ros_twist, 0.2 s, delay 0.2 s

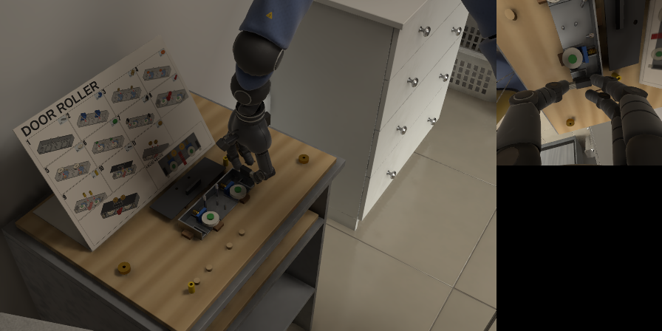R 350 -717 74, -10 -12 -99, -2 -99 12, 31, tips 0 -28 176, 15 28 179, -15 22 177. Base. Camera 956 56 1023, -44 -57 -69, -79 61 0

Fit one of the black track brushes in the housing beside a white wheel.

twist: {linear: {x: -0.002, y: 0.000, z: 0.000}, angular: {x: 0.00, y: 0.00, z: 0.00}}
gripper: {position: 0.016}
thumb: {thumb_x: 0.000, thumb_y: 0.000, thumb_z: 0.000}
index: {index_x: 0.000, index_y: 0.000, index_z: 0.000}
middle: {middle_x: 0.000, middle_y: 0.000, middle_z: 0.000}
cmd_vel: {linear: {x: 0.000, y: 0.000}, angular: {z: 0.00}}
